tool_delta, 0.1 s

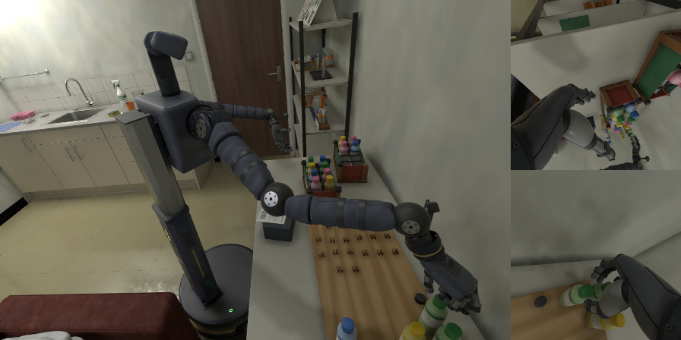R 362 609 315, 0 100 0, 69 0 -72, 39, tips 15 20 125, 24 74 125, 6 74 126, -10 40 66, -21 39 60. L 107 600 1197, 44 -7 -90, 4 -99 9, 96, tips 15 12 123, 21 -106 124, 4 -106 125, -13 -107 122, -28 -104 102. Base. Camera 1572, -7 54 84, 99 13 0

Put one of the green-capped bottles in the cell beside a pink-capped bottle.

R502499505500500500489t500507500i500496501m500494500l500500500 L500500500
